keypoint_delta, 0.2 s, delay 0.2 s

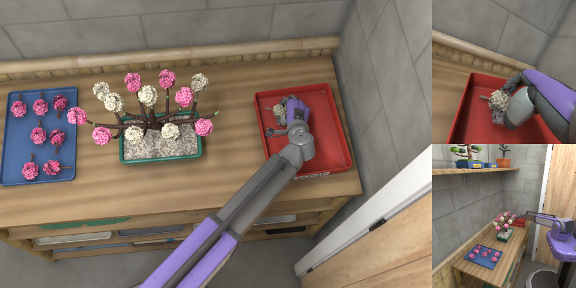R 211 1279 663, -22 89 40, 29 -34 90, 40, tips 16 16 122, 24 72 123, 6 71 123, -8 28 64, -17 31 56. Base. Camera 2053, 0 92 39, 100 0 0

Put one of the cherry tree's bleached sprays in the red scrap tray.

R499501501500501495502499503t501500500i500501500m501501500r499500500l501500501 B500500500
